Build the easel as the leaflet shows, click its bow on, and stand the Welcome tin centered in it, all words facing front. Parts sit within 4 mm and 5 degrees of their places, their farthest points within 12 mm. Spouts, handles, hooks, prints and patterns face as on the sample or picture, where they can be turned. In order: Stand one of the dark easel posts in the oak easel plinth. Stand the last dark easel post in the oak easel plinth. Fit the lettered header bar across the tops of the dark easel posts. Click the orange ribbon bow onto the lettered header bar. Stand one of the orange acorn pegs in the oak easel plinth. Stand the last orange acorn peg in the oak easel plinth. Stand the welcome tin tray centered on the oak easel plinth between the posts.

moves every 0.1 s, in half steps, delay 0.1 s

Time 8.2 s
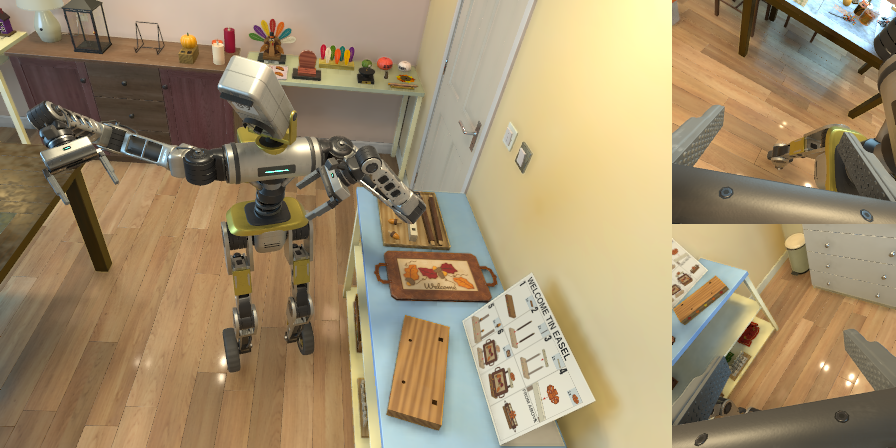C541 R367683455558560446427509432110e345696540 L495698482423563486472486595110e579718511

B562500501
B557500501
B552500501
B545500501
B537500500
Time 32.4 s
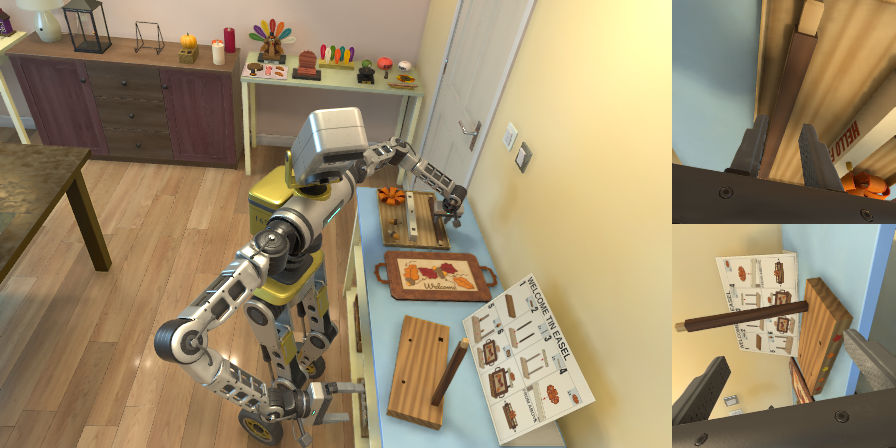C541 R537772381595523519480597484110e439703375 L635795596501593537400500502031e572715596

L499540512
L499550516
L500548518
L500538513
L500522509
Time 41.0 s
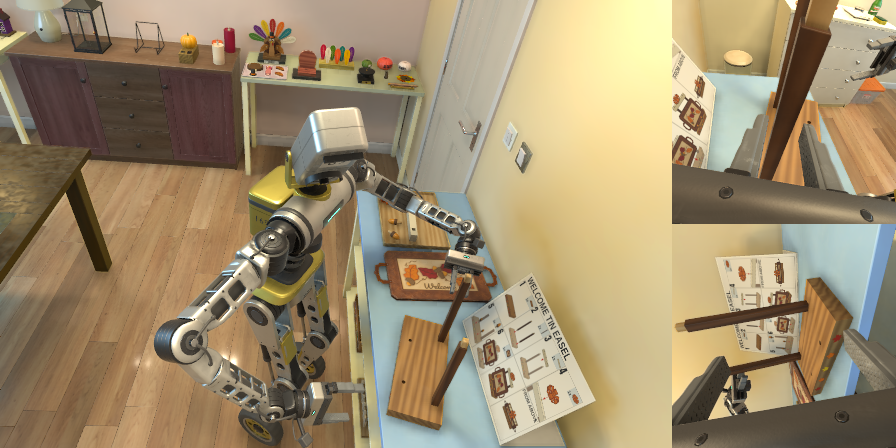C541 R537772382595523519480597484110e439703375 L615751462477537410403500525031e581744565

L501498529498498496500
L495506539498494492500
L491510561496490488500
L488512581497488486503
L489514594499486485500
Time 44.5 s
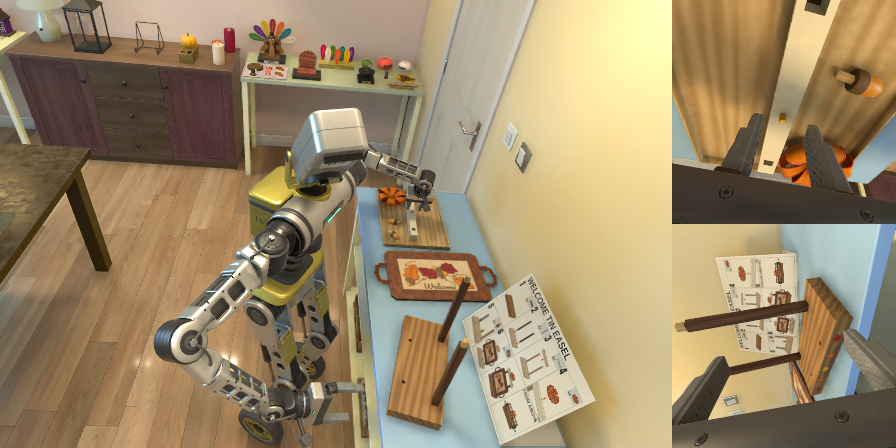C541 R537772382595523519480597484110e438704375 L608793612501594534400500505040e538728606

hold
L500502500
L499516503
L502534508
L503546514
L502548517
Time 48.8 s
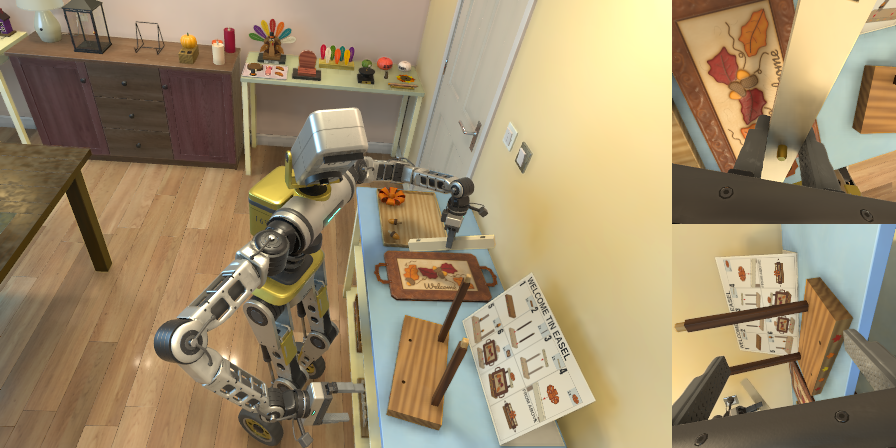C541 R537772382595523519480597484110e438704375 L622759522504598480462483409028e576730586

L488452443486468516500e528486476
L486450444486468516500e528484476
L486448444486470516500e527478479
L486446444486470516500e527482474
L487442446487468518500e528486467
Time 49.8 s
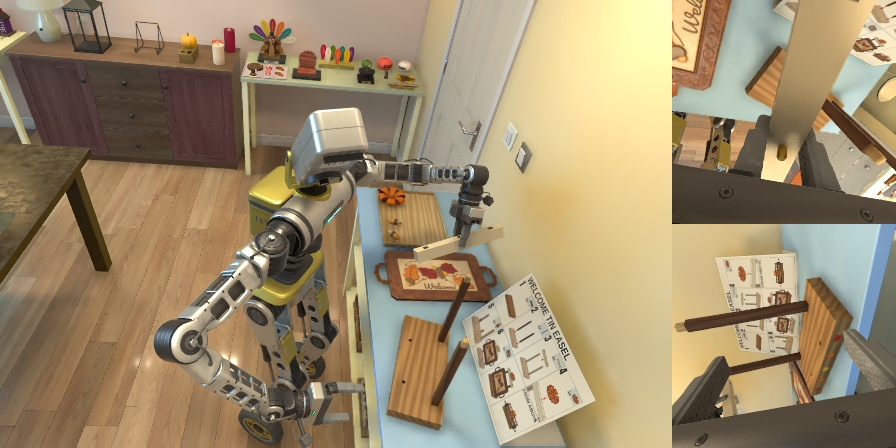C541 R537772382595523519480597484110e438704375 L615727489494590456530460414028e593718568

L487438437493468517500e527476445
L488440434495468516500e527460448
L491446430497466515500e525456444
L491450428499466516500
L491458423502466517500
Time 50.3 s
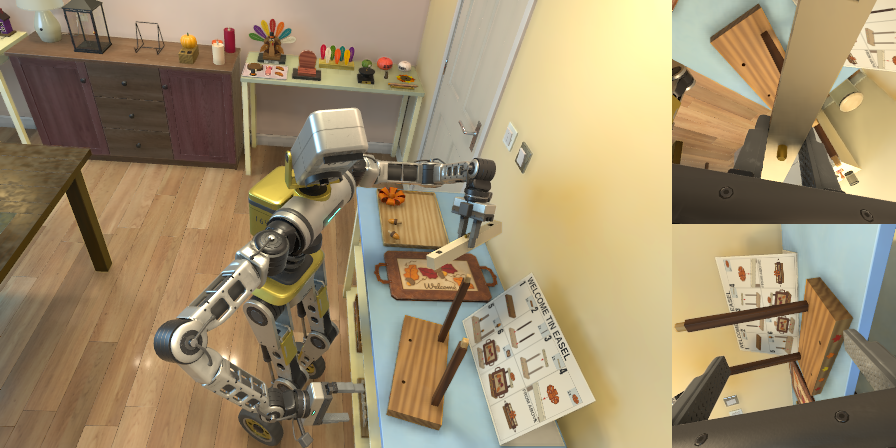C541 R537772382595523519480597484110e438704375 L612712471494587451561464429028e600709552

L490466421504466516500
L489474420506466515500
L489482420508468516500
L488494418511470517500
L488504418513470516500
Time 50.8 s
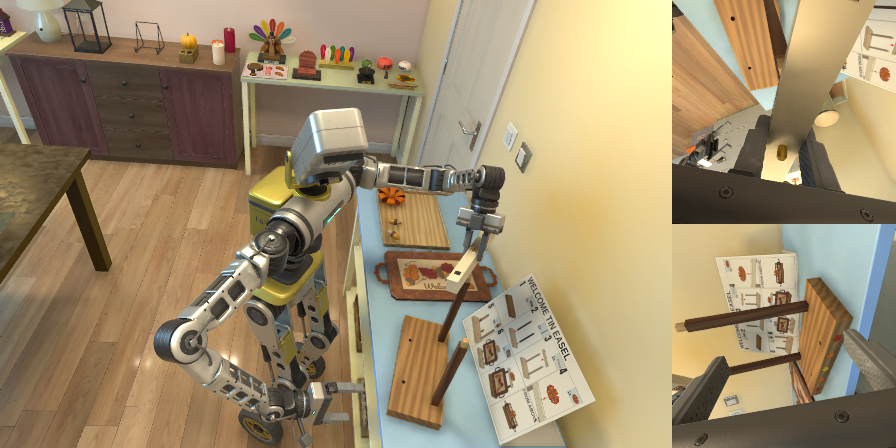C541 R537772382595523519480597484110e438704375 L609706449495590456585481450028e602700529

L489510420513470516500
L489514420513470516500
L490526426512472514500
L492538438511478512500
L495540464506486508500
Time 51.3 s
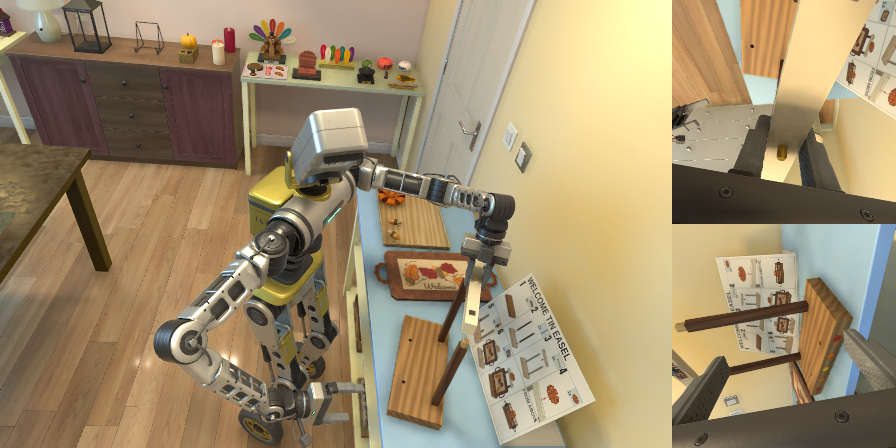C541 R537772381595523519480597484110e438704375 L606712428492594466596499473028e596695508

L497536486
L499522498
hold
hold
L500498500
L500500500
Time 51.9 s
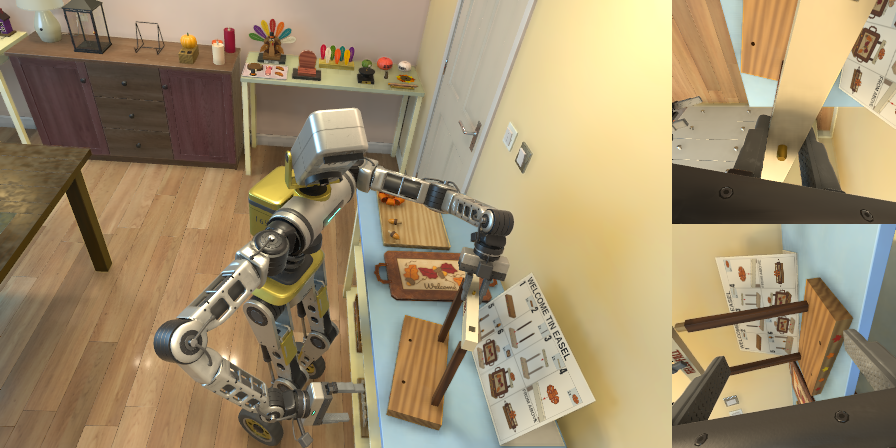C541 R537772381595523519480597484110e438704375 L606718426492594467597500475028e596698508

L501508502
L500516504
L500518504
L501518502
L500518500
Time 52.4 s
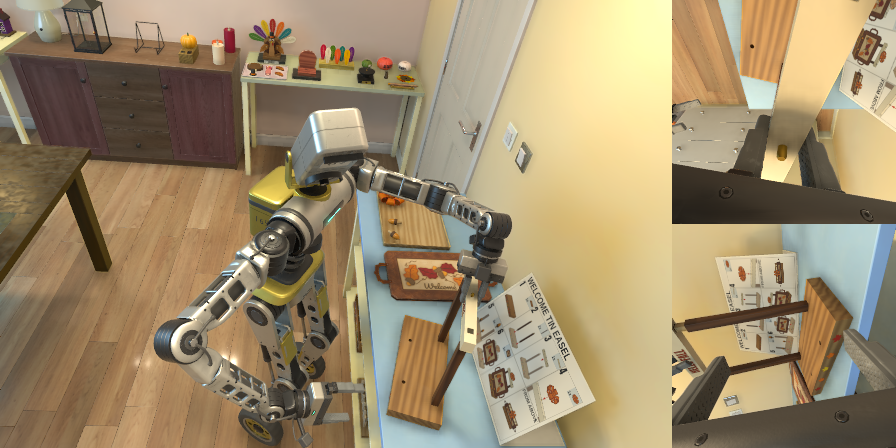C541 R537772382595523519480597484110e438704375 L606721427491594467597500475028e597701509

L500514500
L501510502
hold
hold
hold
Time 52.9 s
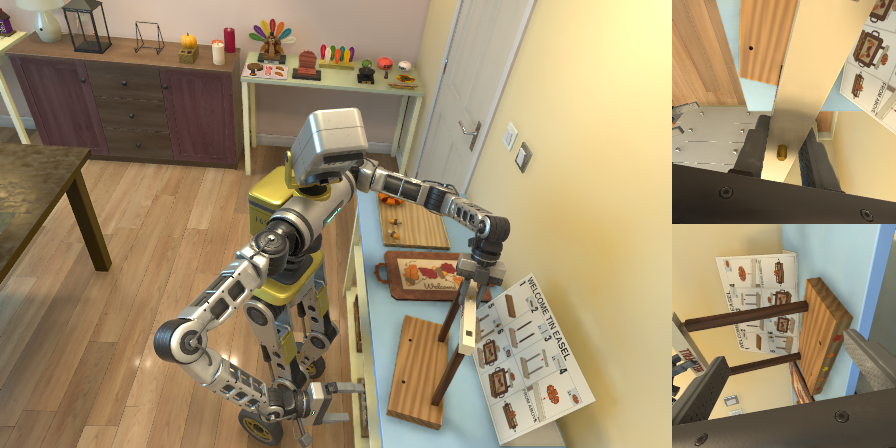C541 R537772382595523519480597484110e438704375 L606723427491594467597500475028e597702509

L500510500
L499520498
L499524498
L502524499
L502516499
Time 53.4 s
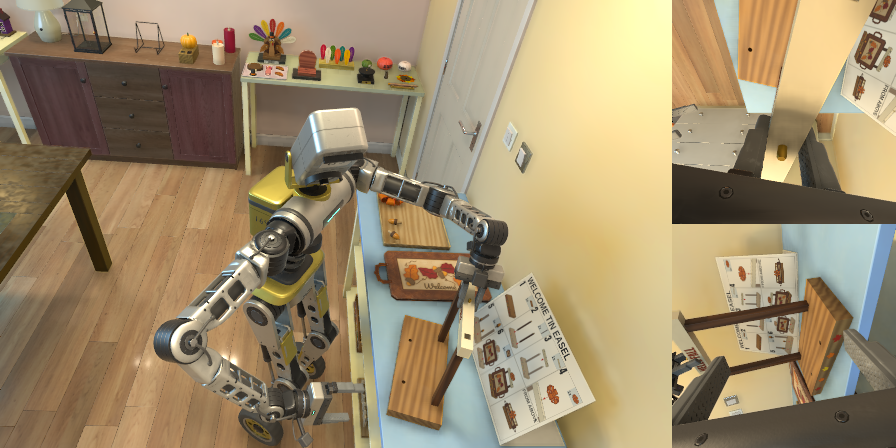C541 R537771382595523519480597484110e438704375 L606726427492594467597500475028e597704510

hold
hold
L502508499
L500504500500500500514
L500502500
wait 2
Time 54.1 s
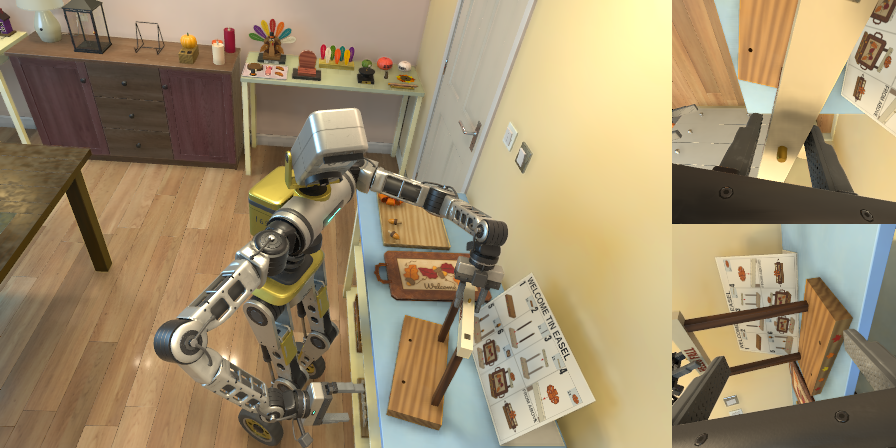C541 R537772382595523519480597484110e438704375 L606727427491594467597500475042e597704510

L501496502
L503482505
L505462513
L505440527497502499500
L504432543495504498505
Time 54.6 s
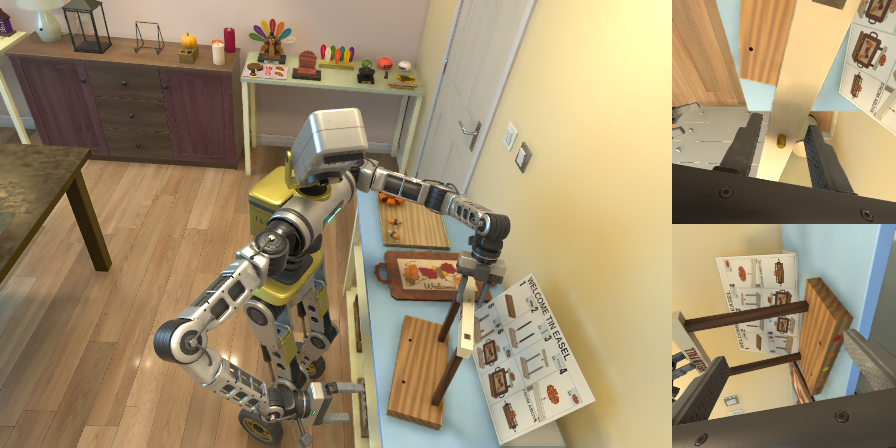C541 R537772381595523519480597484110e438704375 L607719430492594466597499475042e598700512

L503444566486512496500
L501464588479518495505e522532593
L499480602475522495500
L499488605474524493506
L497496606476524492500
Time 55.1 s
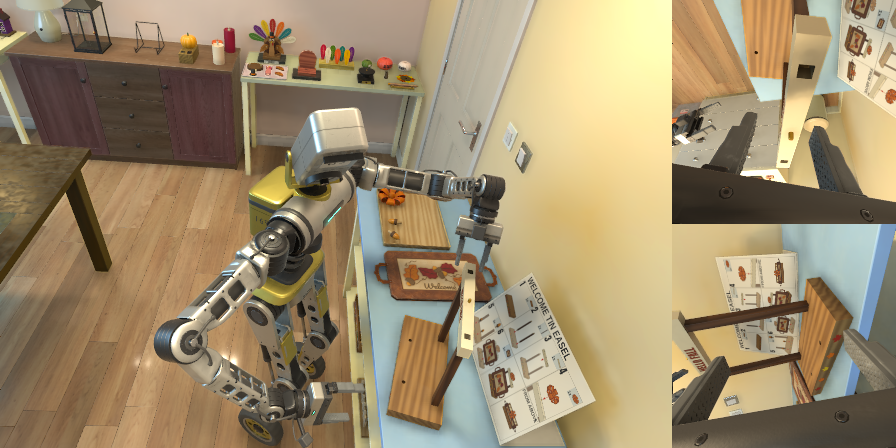C541 R537772382595523519480597484110e438704375 L607709453490586450591488461058e602707536

L497504606479526491505
L499514605481526490500
L500524604483526489506
L500532604485526488500
L499536602487526489505
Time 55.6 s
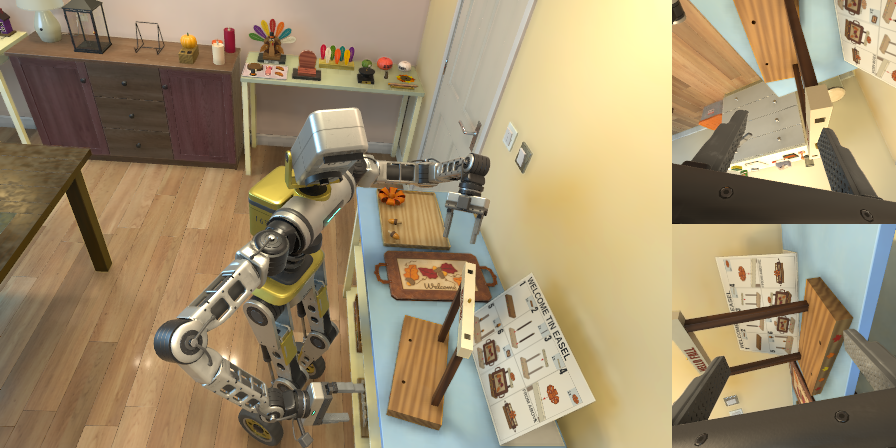C541 R537772382595523519480597484110e438704375 L606713482485577438577470444069e594716568

L498540600490526489500
L500544599492526489506
L499548598493526488500
L498550598495528487505
L497550594497528486500
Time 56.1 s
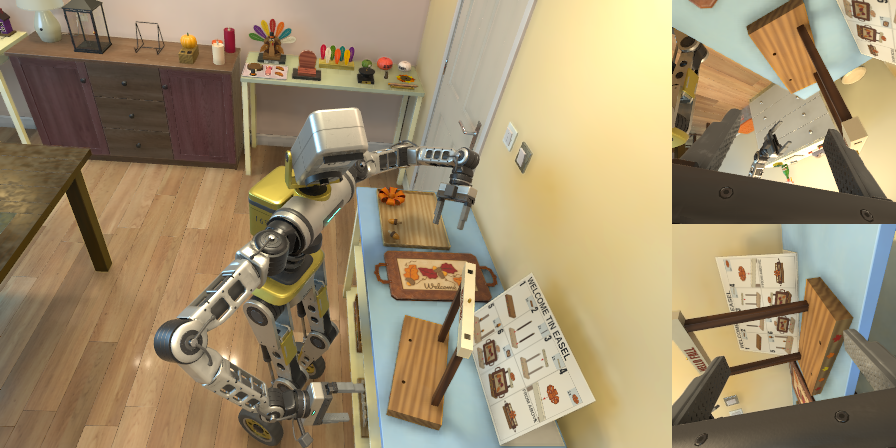C541 R537772382595523519480597484110e438704375 L606724507479574436560458432085e579715590

L497550590498528488505e429368558
L497552590498528488500e443364530
L498552598500528487506e454408515
L497554601500530487500e468452508
L494554600500532487505
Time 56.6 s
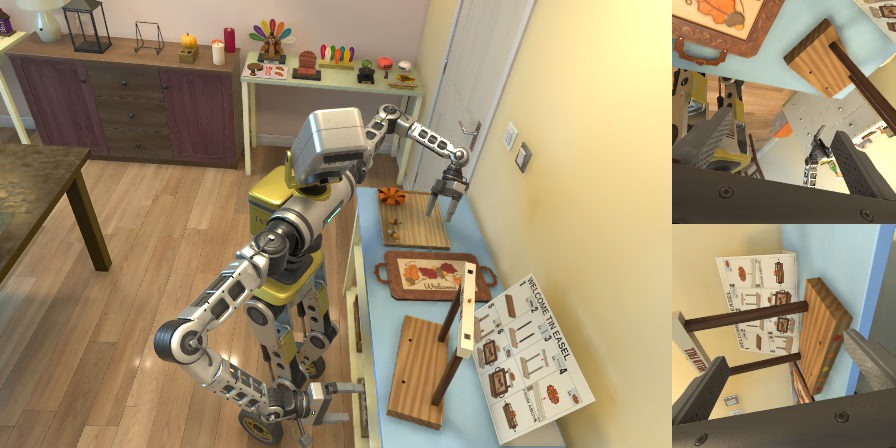C541 R537772381595523519480597484110e439703375 L605739535471576442532450419096e560685603

L494554600502532487500
L494550600504532486506
L492550601504532486500
L490550602504532486503
L489548603504532486500
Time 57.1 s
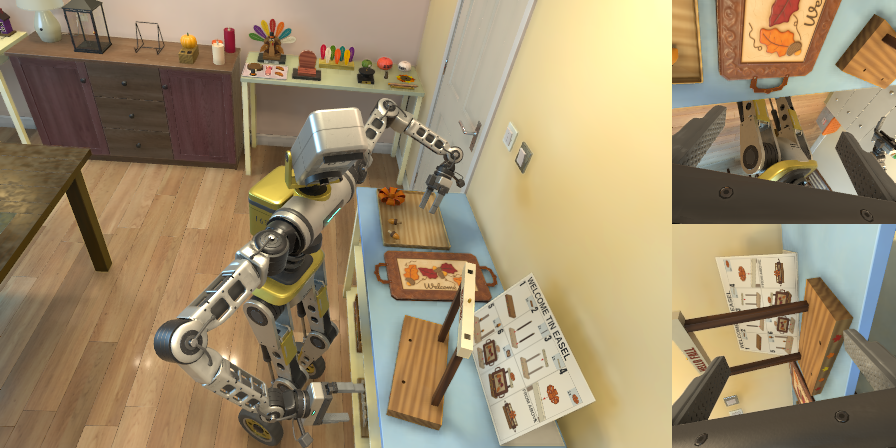C541 R537772382595523519480597484110e438704375 L603753563465581453501450413110e557682604

L490546605506532486500
L490542605507530487500
L488542606509530486500
L485542605510530484500
L485538605509528482500
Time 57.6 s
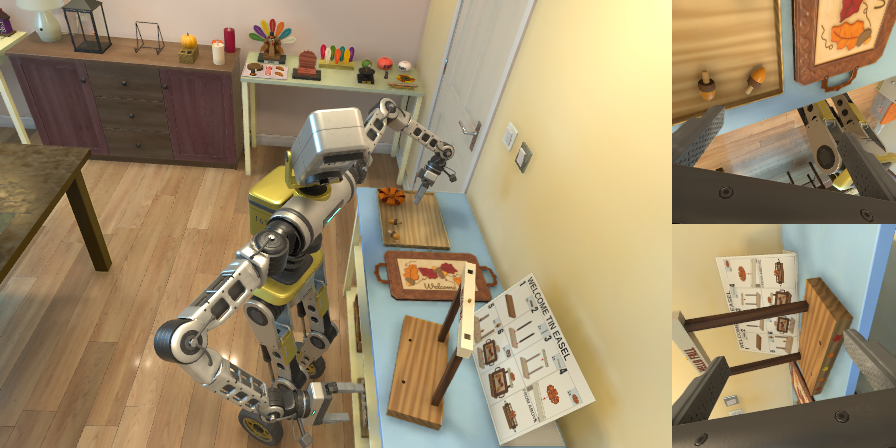C541 R537772382595523519480597484110e438704375 L600765591465588468471457415110e556682604

L485536605510526481500
L483536606512526480500
L482538607514524479500
L482538607513520477500
L481538605516518474500
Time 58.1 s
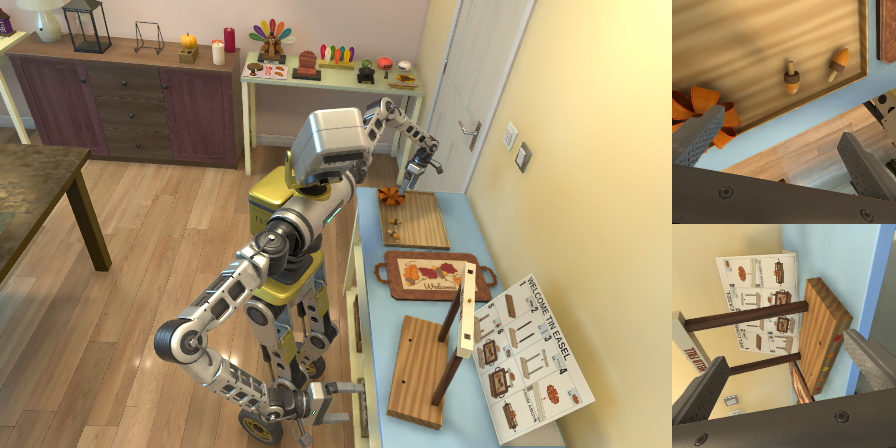C541 R537772381595523519480597484110e438704375 L595776621477596484445474420110e554681605

L480538603517514473500
L480542594517512473500
L481548584516510476500
L489546556511508483500
L495540525
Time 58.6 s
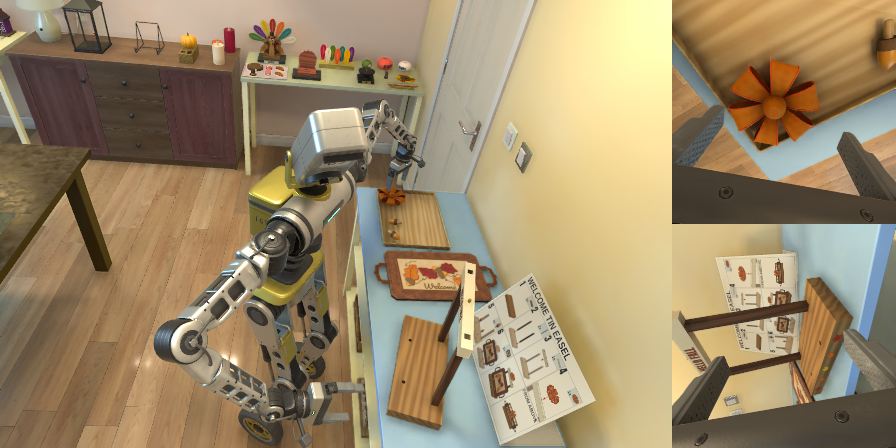C541 R537772382595523519480597484110e438704375 L590786643498600499434498425110e551684607

L499526507501500497500
hold
hold
hold
L499518498
L499536498
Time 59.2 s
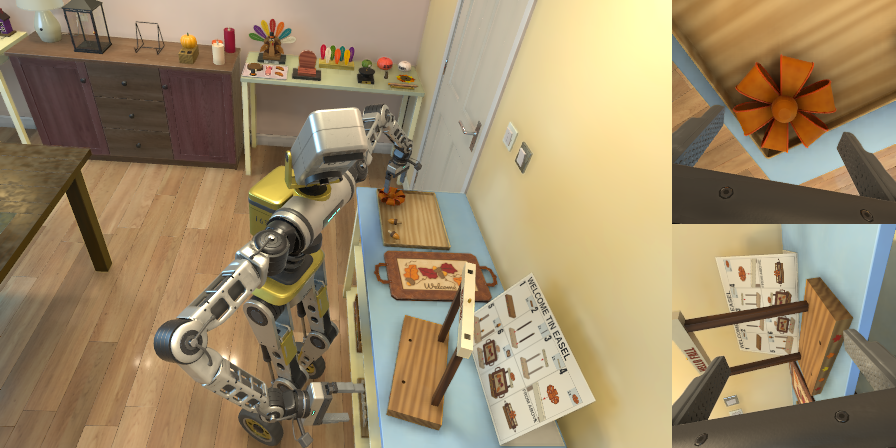C541 R537772382595523519480597484110e438704375 L590791645500600500434500425110e552688607

L499550498
L500554500
L500546500
L500532500
L500516500
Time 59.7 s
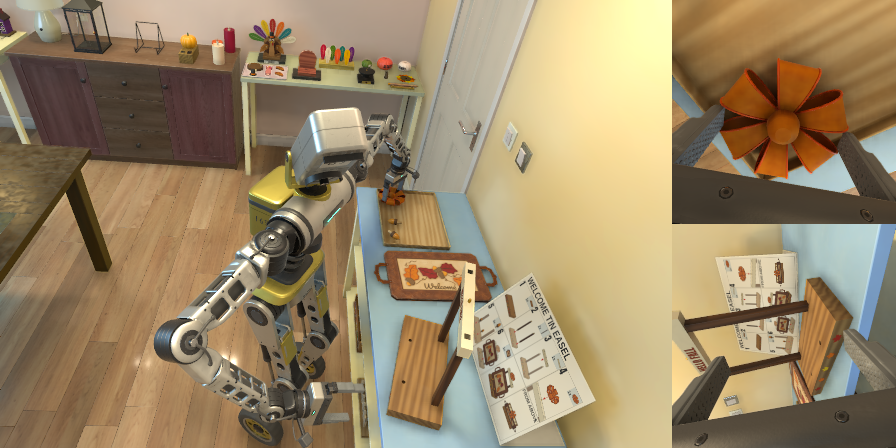C541 R537772382595523519480597484110e438704375 L590803645500600500434500425110e557697606

hold
hold
L500500500500500500478
hold
hold
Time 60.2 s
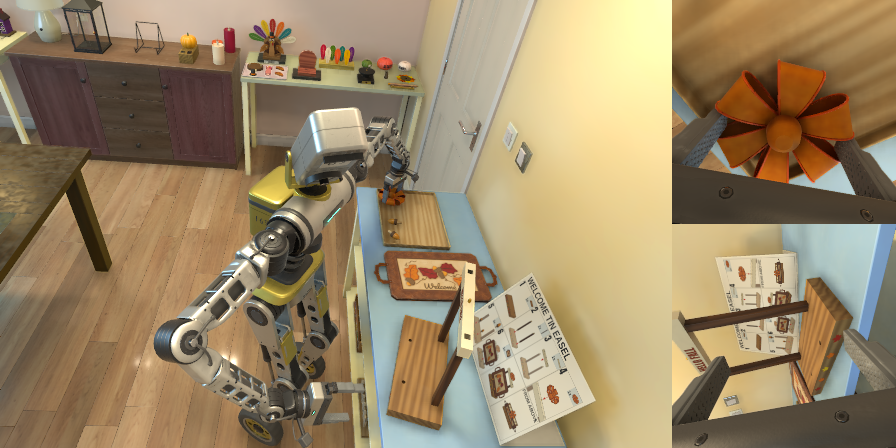C541 R537772382595523519480597484110e438704375 L590805645500600500434500425091e558698605

hold
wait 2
L499482498
L503462494
L516450471496502502500
L531452443493504504500
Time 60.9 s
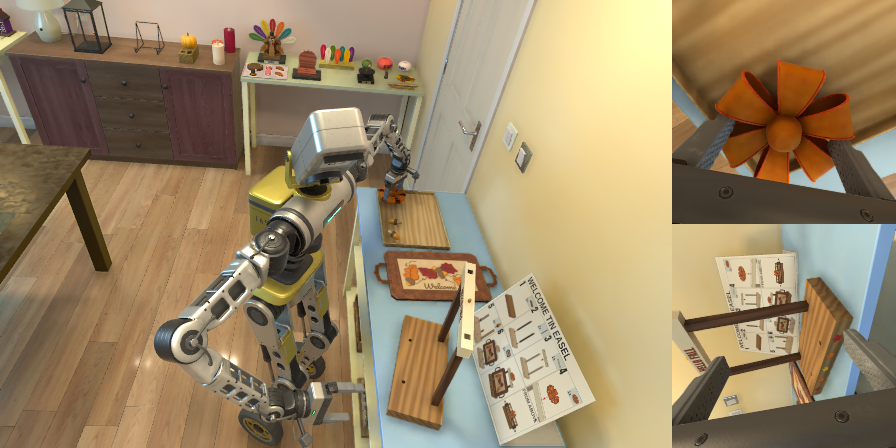C541 R537772382595523519480597484110e438704375 L591800643500600499434500425090e555693606

L544460425491504505500
L549470413491504505500
L551476408489504506500
L551474408489506506500e508504498
L548474407489506506500e506510499
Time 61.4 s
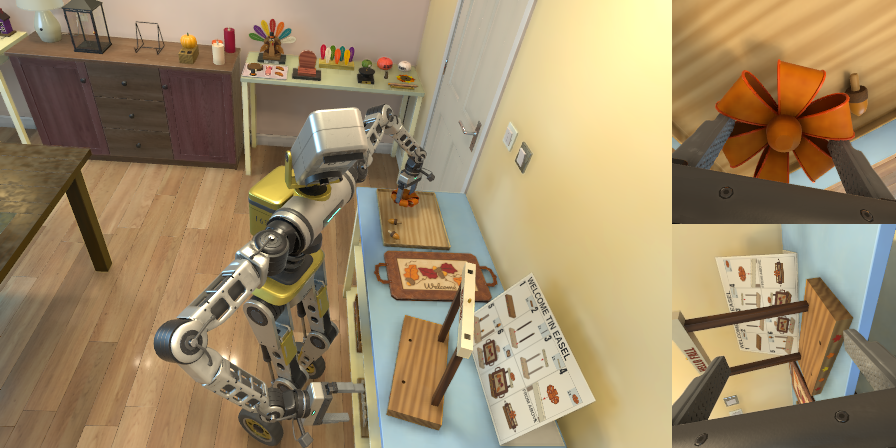C541 R537772382595523519480597484110e438704375 L603790621495599491431490428090e555688606

L548472407490504503500
L545470406492504502500
L543468405492504502500
L540466404492504502500
L536464404492504502500
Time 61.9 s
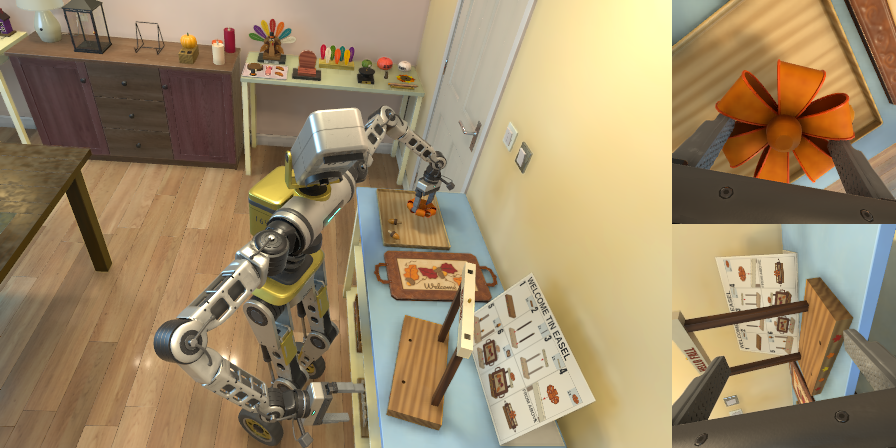C541 R537772382595523519480597484110e438704375 L616782596492598484428483433090e558691605

L534460405493504499500
L531458405493504499500
L527456405495504498500
L523454406495502496500
L520452406495502494500
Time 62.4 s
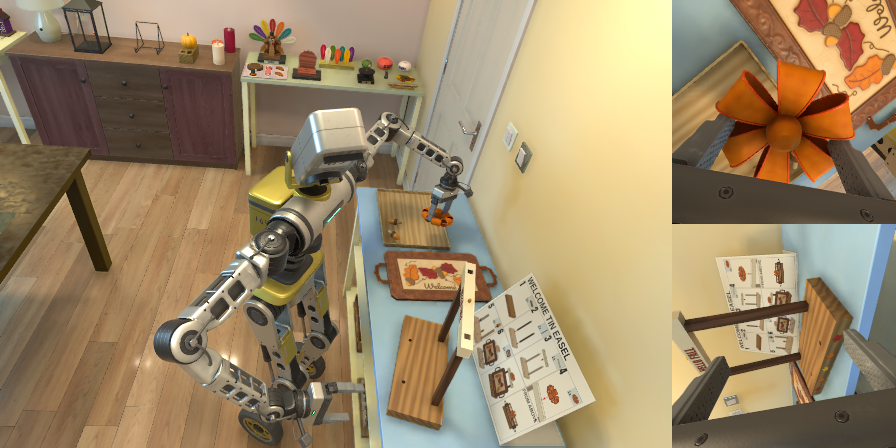C541 R537772382595523519480597484110e438704375 L624770570492597479425480436090e563697603

L516450406495504494500
L514448407496502493500
L511446409496502493500
L506444409496502493500
L503442408496502493500
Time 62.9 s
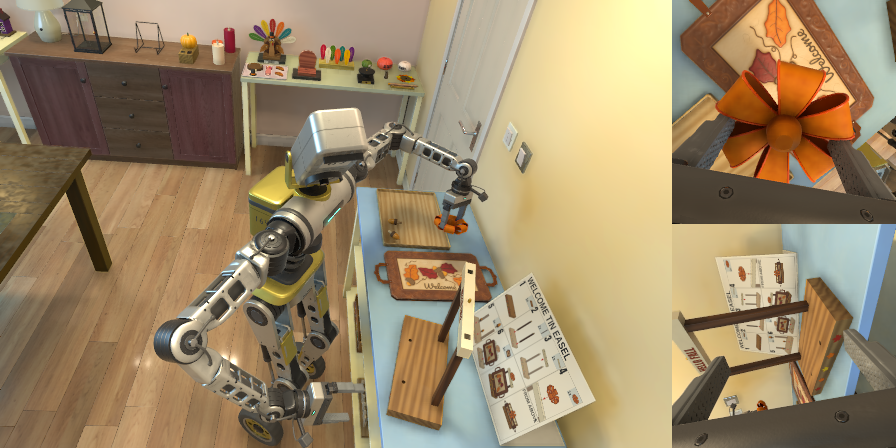C541 R537772382595523519480597484110e438704375 L628756544498597476423483439090e571704598

L500440410495500494500e542524464
L498438411495500496500e546520458
L495438412495500496500e549512452
L492438412495502494500e547512448
L488438413495500494500e547506444
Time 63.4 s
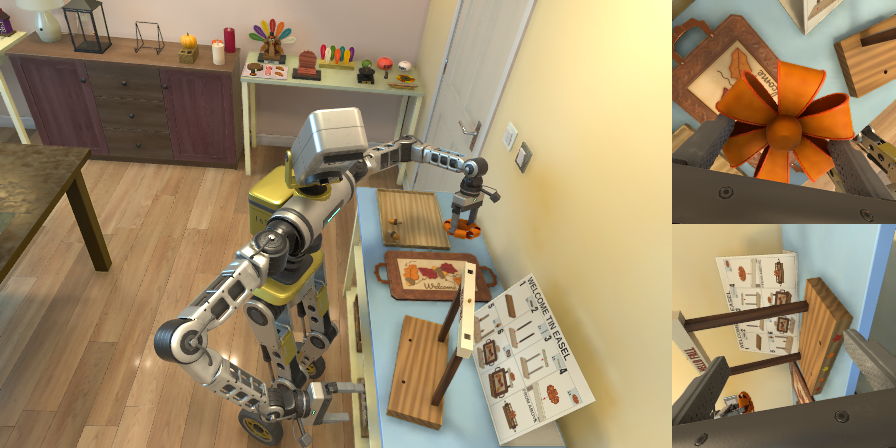C541 R537772382595523519480597484110e438704375 L627739520503596472422485440090e583710586

L484438414495500496500e548502436
L482438414497500495500
L479438414495500496500
L476438416496500497500e537472433
L473440415e533448438
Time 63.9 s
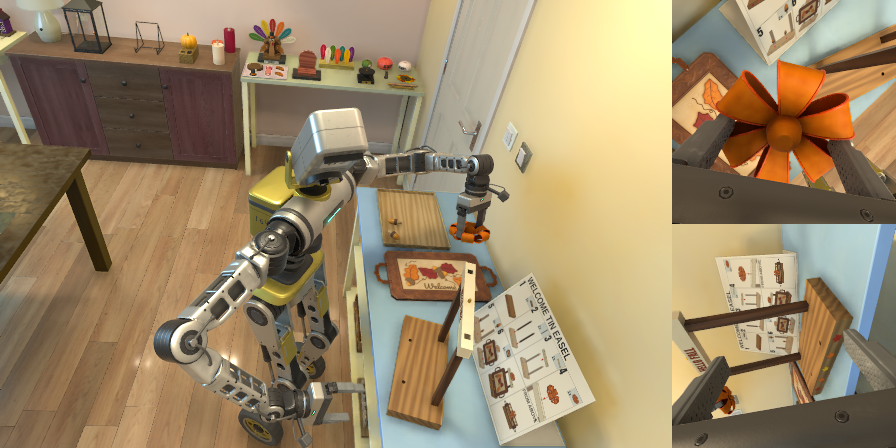C541 R537772381595523519480597484110e438703375 L623722496507595468421486440090e596707568

L472442413e525440435
L472446413e521442432
L471450411500498500500e517446421
L470456409504498503500e510442416
L469462408509498504500e503440406
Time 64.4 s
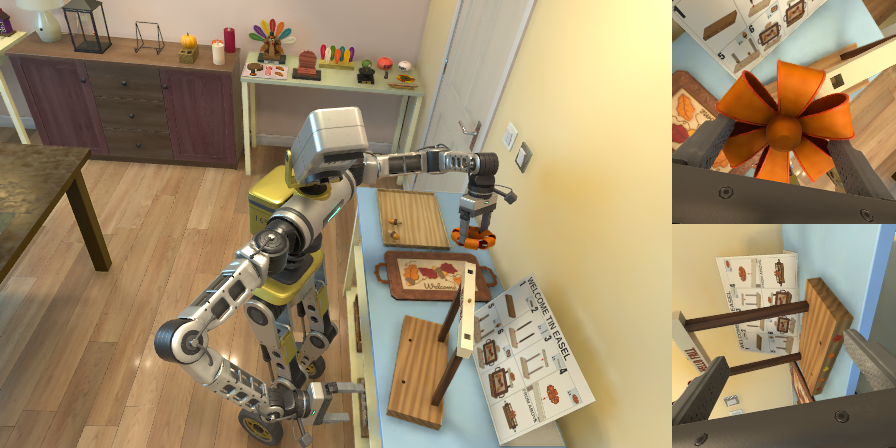C541 R537772382595523519480597484110e439703375 L616708474508595469421486440090e601694552

L470468405511496503500e493438404
L474480403514496506500e483442394
L478488403517494507500e470442387
L484498405519492506500e459454379
L487504407521492505500
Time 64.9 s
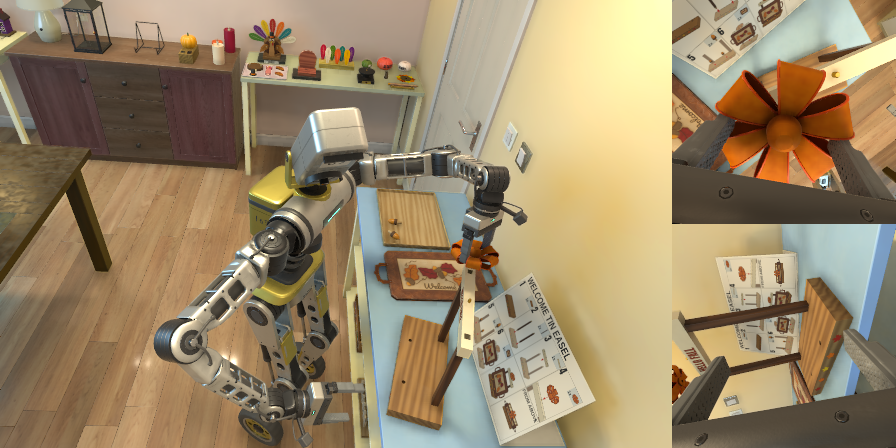C541 R537772382595523519480597484110e438704375 L608701448503598481424490435090e597677523

L490520417521492505500
L494532429520492503500
L496540454512494501500
L498540479504498500500
L503528496
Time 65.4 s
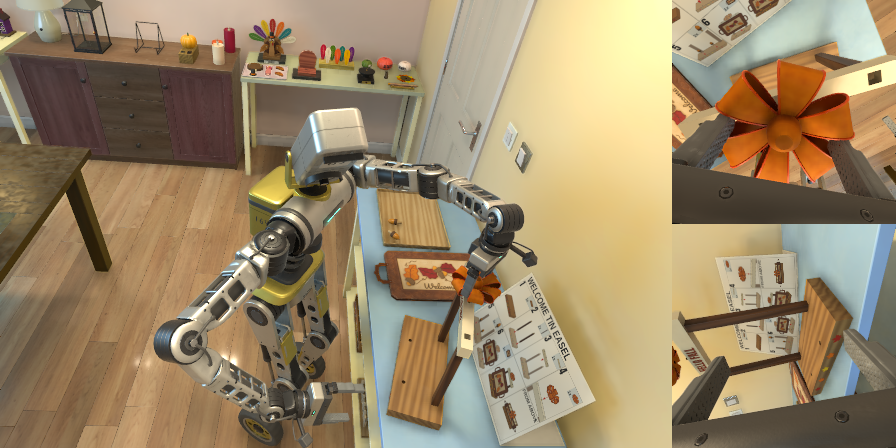C541 R537772381595523519480597484110e438704375 L605708428500600499430500429090e582676492

L502512499
hold
hold
hold
L501508502
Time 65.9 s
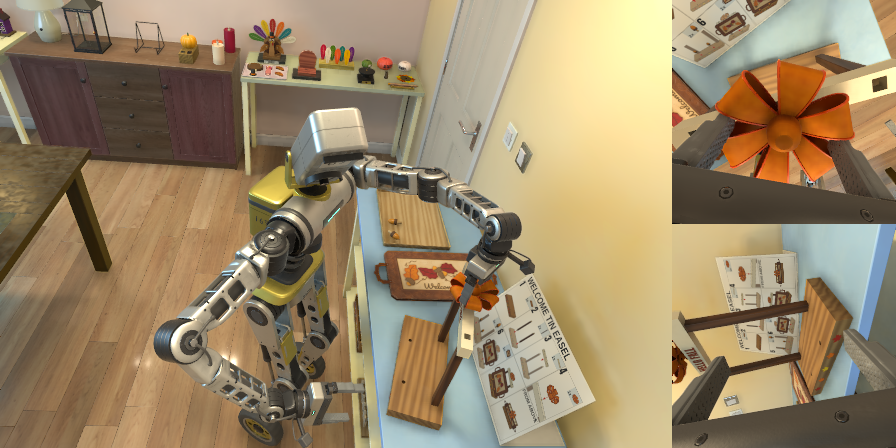C541 R537772381595523519480597484110e438704375 L606710427500600499430500429090e583677493

L501516502
L501520502
L501518502
L500516500
L500514500
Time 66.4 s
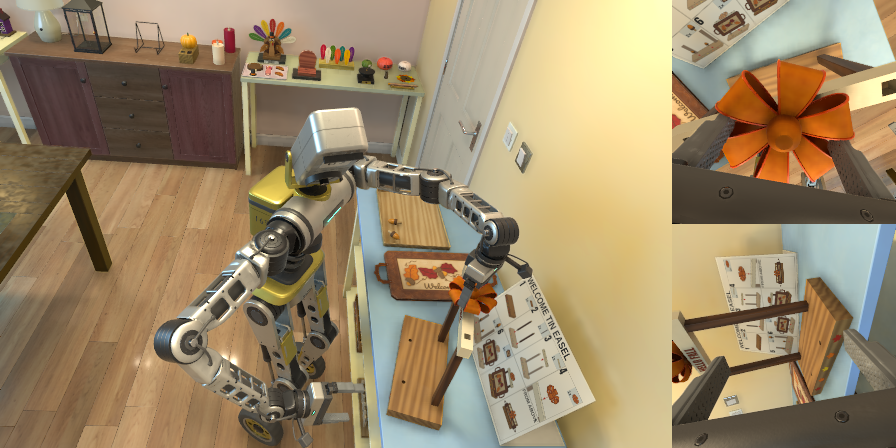C541 R537772382595523519480597484110e438704375 L606715428500600499430500429090e585679494

hold
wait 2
L500510500
L500516500
hold
hold
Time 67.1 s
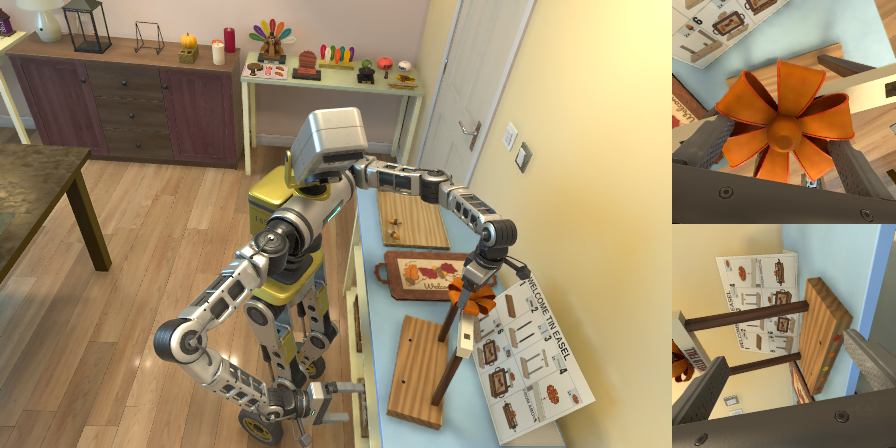C541 R537771382595523519480597484110e438704375 L606715428501600499430500429090e585680495

L502510499
L502504499500500500521
L502502499
hold
hold
L500496500
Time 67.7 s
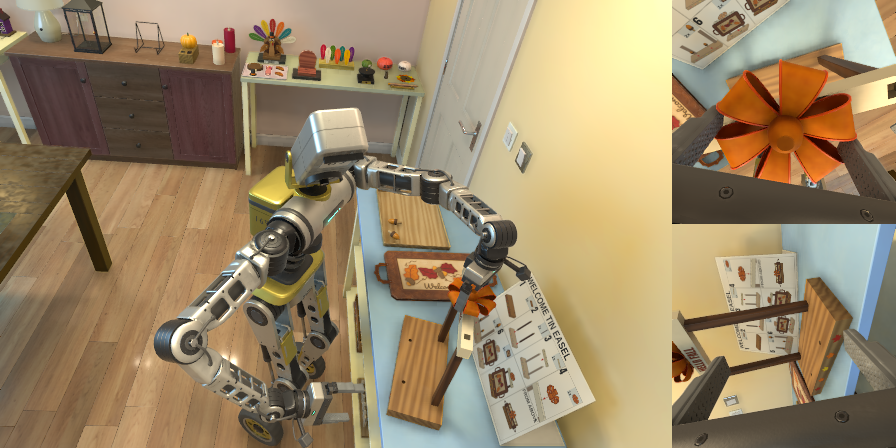C541 R537772382595523519480597484110e438704375 L606716428501600499430500429110e585680495

L500480500
L499462503500500500496
L498440510497500499500
L497430520495502498484
L495446539493504495500
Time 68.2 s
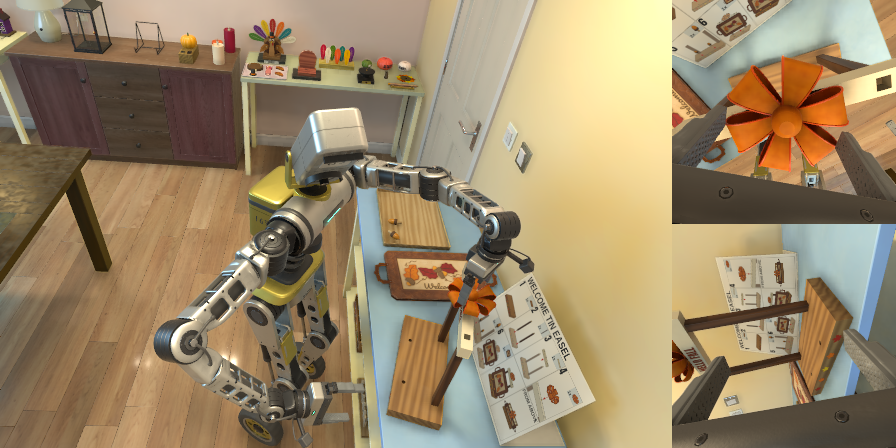C541 R537772381595523519480597484110e438704375 L606708429501600498430499429106e584676495

L494472553489504492500e545480589
L492486563486504491500e546484605
L492496579488506490500e541494612
L491506595493508486500
L495518602497508481497
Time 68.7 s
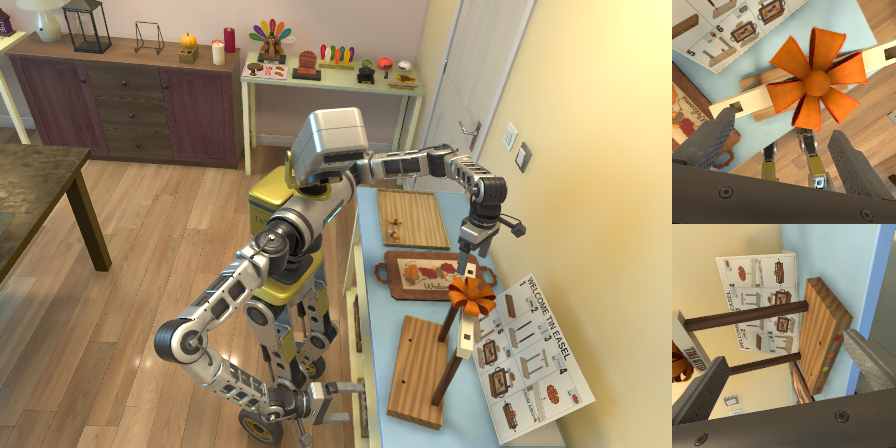C541 R537772381595523519480597484110e438704375 L604700446510599487426499433090e595671524

L498530603503508480500
L500544599510506481500
L501554597516504483500
L502560594518504484500
L504564593520502487500
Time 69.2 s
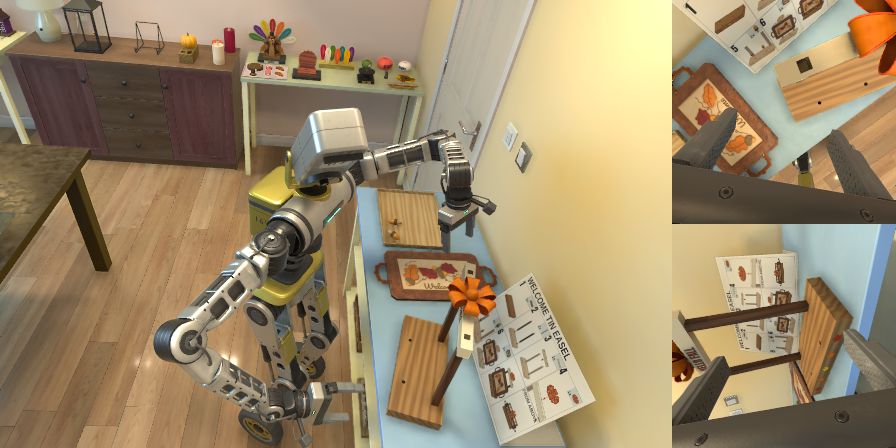C541 R537772381595523519480597484110e438704375 L603711474527596492424516437087e597677549

L505566590522500491500
L504568588521498493500
L503568587520498496500
L502570585521496498500
L500570586521496500500e486530550
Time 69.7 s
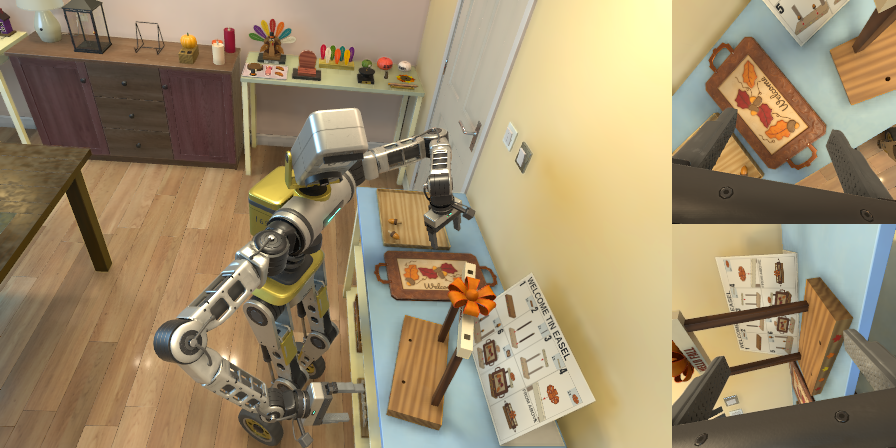C541 R537772382595523519480597484110e438704375 L604729498534593510426534442087e596686565

L500570586520494503500e482528552
L497570585518492509500e479530554
L497572585517492511500
L496570586515492512500
L493568585513490516500
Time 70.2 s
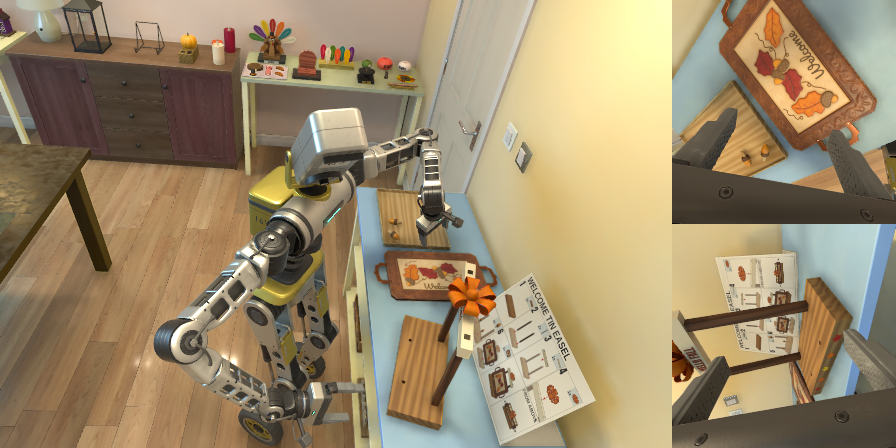C541 R537772382595523519480597484110e438704375 L604747519528592527427539444087e591693576

L493568585510490519500
L493568585508490520500
L488566585508490523500
L486566584507488526500
L486566584503486528500
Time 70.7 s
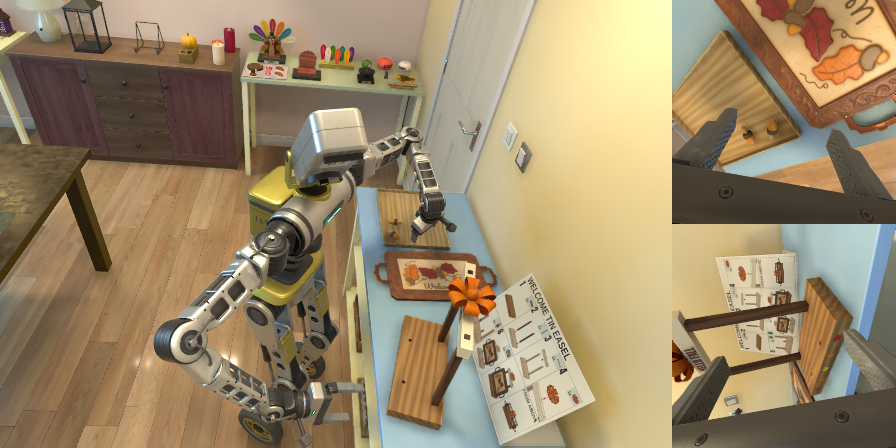C541 R537772382595523519480597484110e438704375 L601767545505592538426529440087e578701593

L484564585501486529500
L481562584499488532500
L483562584499488532500
L482562577497488529500
L480562569497488524500
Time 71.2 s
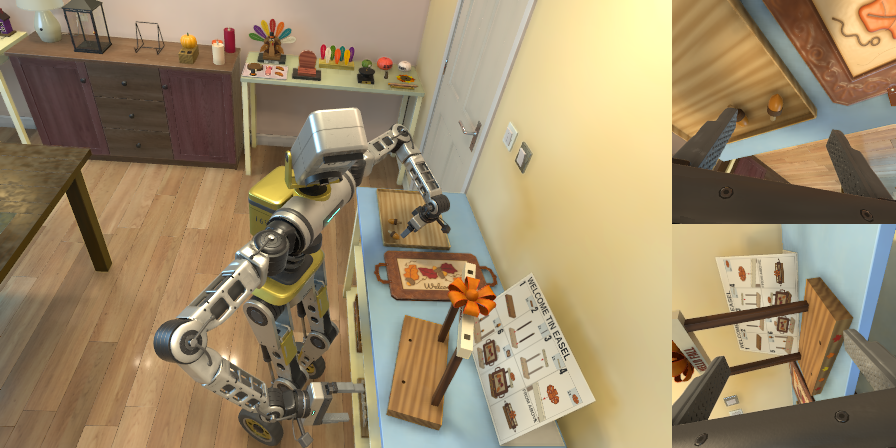C541 R537772382595523519480597484110e438704375 L596785568474589537428508431087e571703598

L480552549499492516500
L484538526
L490520512501500502500
hold
L502502499
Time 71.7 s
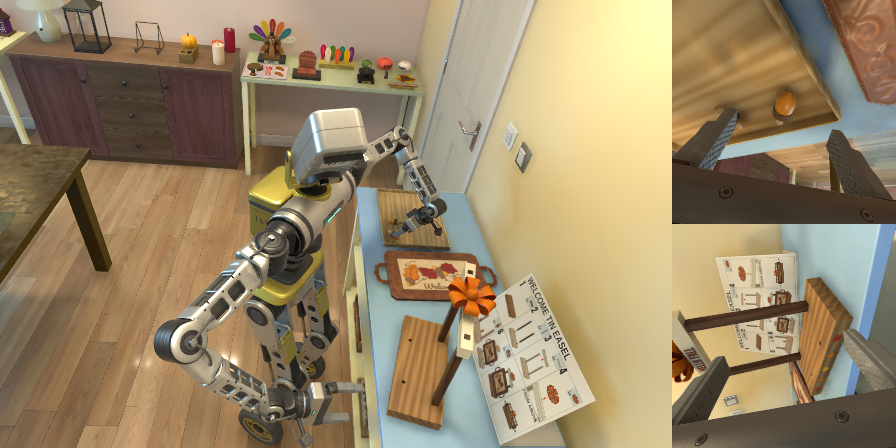C541 R537772381595523519480597484110e438704375 L592796578463586535431500427087e571705598

L502500499
L500500500500500500460
L495512503499502498460
L489528506499504498460
L484540513500504500500
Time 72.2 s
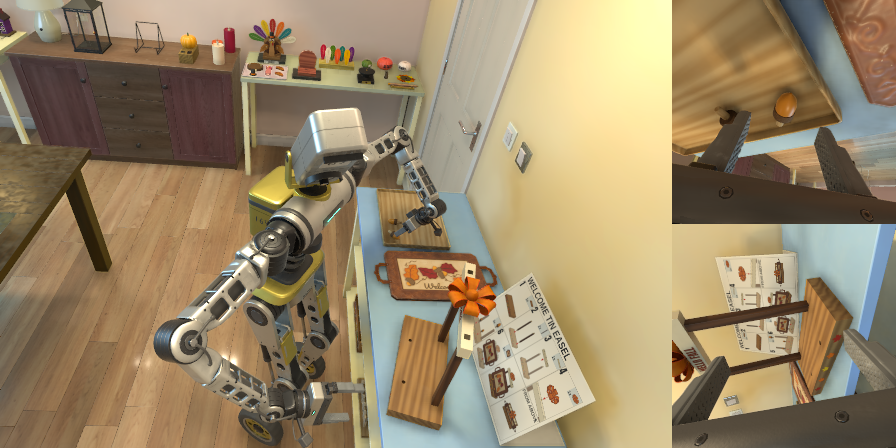C541 R537772382595523519480597484110e438704375 L592798578464586535431500428038e571705598

L482546516
L483540516
L487528514
L492516506
hold
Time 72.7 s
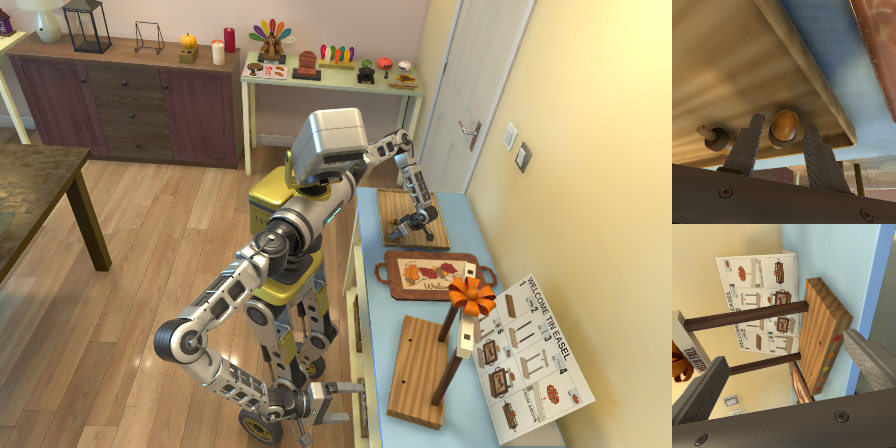C541 R537772382595523519480597484110e438704375 L588807582464586536430500429038e573707597

hold
L502498499500500500462
hold
hold
hold
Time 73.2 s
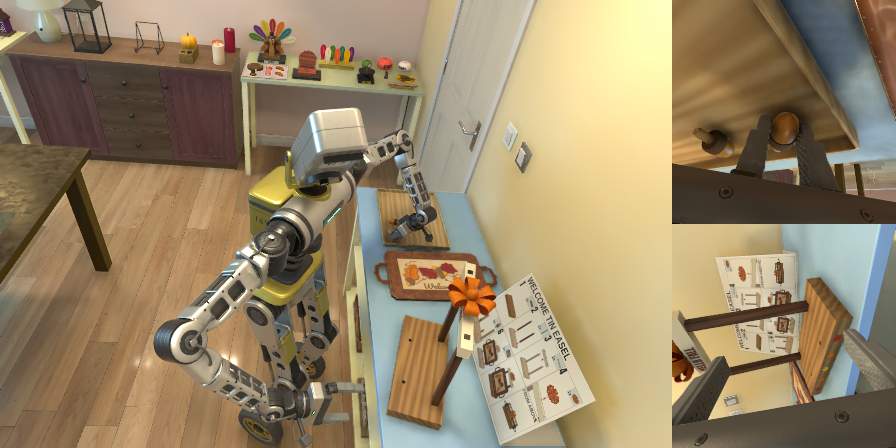C541 R537772382595523519480597484110e438704375 L588808582464586536430500429025e573707596

hold
hold
L500482500
L502462495499502498500
L505446475498506492500
L510438454496512484500
